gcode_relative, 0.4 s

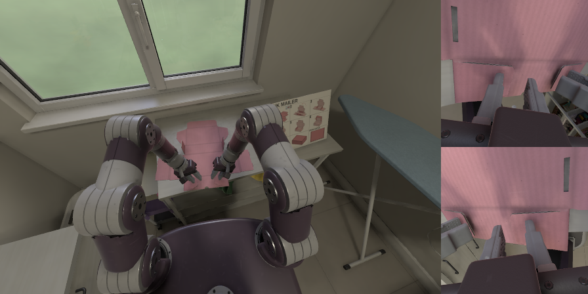R 396 -43 32, -9 41 -91, -5 -91 -41, 30. L 397 59 33, -10 -40 -91, 3 -92 40, 30. Base. Camera 17 -10 755, 61 -9 -78, -14 -99 0

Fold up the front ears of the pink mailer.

T1 G91 G1 X1.6 Y-22.5 Z65.3 A-8.6 B0.2 C0.8 S52.1
T2 G91 G1 X4.3 Y22.2 Z65.4 A8.6 B-0.5 C-0.8 S52.1
